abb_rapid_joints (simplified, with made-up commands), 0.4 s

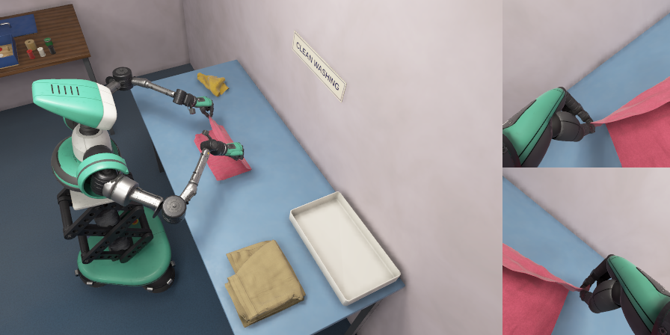R joints 78 46 -67 99 39 -65 52, 647 -168 922, 21 1 -98, 98 4 21, 0, tips 13 41 122, 17 49 124, 6 45 63, -10 43 56, -22 42 51. L joints 90 49 -84 103 39 -66 67, 634 164 922, 22 1 -98, -97 -5 -22, 0, tips 15 -37 126, 17 -50 125, 6 -45 63, -10 -43 56, -22 -42 51. Torso joints 206. Base. Camera 171 -1276 2320, 28 57 -77, 91 -42 2
T_ROB_R: MoveAbsJ [77.7,46.4,-66.9,99.3,38.9,-65.4,51.9], v10, fine, tool0;
T_ROB_R: g_MoveTo 0.0;
T_ROB_R: Set_thumb [13.1,41.4,122.5];
T_ROB_R: Set_index [17.3,49.4,124.3];
T_ROB_R: Set_middle [6.1,44.7,63.2];
T_ROB_R: Set_ring [-10.0,42.8,55.5];
T_ROB_R: Set_little [-21.9,41.8,50.6];
T_ROB_L: MoveAbsJ [90.4,48.6,-83.6,102.9,39.4,-65.7,66.6], v10, fine, tool0;
T_ROB_L: g_MoveTo 0.0;
T_ROB_L: Set_thumb [14.9,-37.2,125.9];
T_ROB_L: Set_index [17.0,-49.9,125.2];
T_ROB_L: Set_middle [6.4,-44.9,62.7];
T_ROB_L: Set_ring [-10.2,-43.2,55.9];
T_ROB_L: Set_little [-21.9,-41.6,51.0];
Set_torso [205.7];
Set_base [0.0,0.0,0.0];

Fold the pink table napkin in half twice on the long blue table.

T_ROB_R: MoveAbsJ [72.4,51.7,-67.2,108.4,30.4,-62.8,59.1], v100, fine, tool0;
T_ROB_R: g_MoveTo 0.2;
T_ROB_R: Set_thumb [19.6,69.7,108.1];
T_ROB_R: Set_index [23.1,20.8,107.0];
T_ROB_R: Set_middle [6.1,44.2,63.5];
T_ROB_R: Set_ring [-10.1,42.3,56.0];
T_ROB_R: Set_little [-21.4,41.8,51.0];
T_ROB_L: MoveAbsJ [86.5,52.7,-84.7,111.5,29.4,-65.8,74.1], v100, fine, tool0;
T_ROB_L: Set_thumb [19.7,-78.2,104.6];
T_ROB_L: Set_index [23.9,-15.9,104.5];
T_ROB_L: Set_middle [6.4,-44.2,63.3];
T_ROB_L: Set_ring [-10.3,-43.5,55.8];
T_ROB_L: Set_little [-21.5,-41.6,51.0];
Set_base [0.1,0.0,0.0];
